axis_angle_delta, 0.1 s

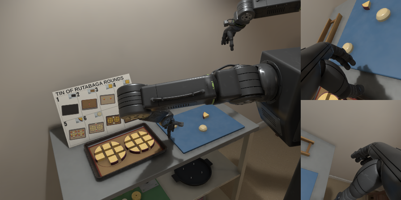R 567 21 430, 0 0 -100, 100 0 0, 81, tips 13 -10 103, 18 89 104, 3 90 105, -11 90 102, -24 88 86. L 383 352 83, 0 1 -100, -92 39 0, 40, tips 13 -13 104, 20 -66 106, 5 -66 106, -8 -33 55, -18 -33 50. Base. Camera -445 524 781, 85 -9 -51, -14 -99 -6

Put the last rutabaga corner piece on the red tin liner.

right position: 0.1 0.2 -0.1; rotation: -0.97 0.26 0.02 0.1
left position: 3.9 -5.0 -0.2; rotation: -0.02 0.01 1.00 5.5; gripper: 4.6; thumb: 0.0 0.3 0.0; index: 0.0 -0.3 0.0; middle: 0.0 -0.3 0.0; little: 0.0 0.0 0.0
